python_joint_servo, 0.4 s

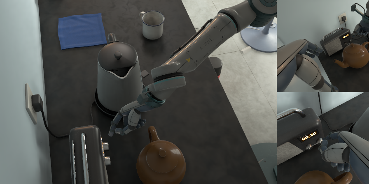R joints 95 6 69 47 80 56 -92, 745 50 114, 11 67 -73, 70 -58 -42, 0, tips 33 78 94, 29 110 115, 5 29 74, -8 26 69, -19 28 64. L joints 164 -12 -30 128 -92 55 66, 518 274 240, 26 -28 -92, -96 0 -27, 93, tips 15 10 122, 21 -103 119, 4 -105 123, -13 -106 119, -28 -102 98. Torso joints 695. Camera 754 466 935, -5 -58 -82, -100 8 0
right.servo_j([1.662, 0.100, 1.213, 0.814, 1.388, 0.982, -1.607])
right.gripper.move(0.000)
right.move_thumb(0.033, 0.078, 0.094)
right.move_index(0.029, 0.110, 0.115)
right.move_middle(0.005, 0.029, 0.074)
right.move_ring(-0.008, 0.026, 0.069)
right.move_little(-0.019, 0.028, 0.064)
left.servo_j([2.863, -0.213, -0.532, 2.228, -1.599, 0.963, 1.153])
left.gripper.move(0.093)
left.move_thumb(0.015, 0.010, 0.122)
left.move_index(0.021, -0.103, 0.119)
left.move_middle(0.004, -0.105, 0.123)
left.move_ring(-0.013, -0.106, 0.119)
left.move_little(-0.028, -0.102, 0.098)
torso.move(0.695)

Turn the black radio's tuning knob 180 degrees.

right.servo_j([1.656, 0.095, 1.211, 0.803, 1.385, 0.974, -1.605])
right.move_little(-0.018, 0.029, 0.064)
left.servo_j([2.863, -0.212, -0.532, 2.228, -1.600, 0.964, 1.152])
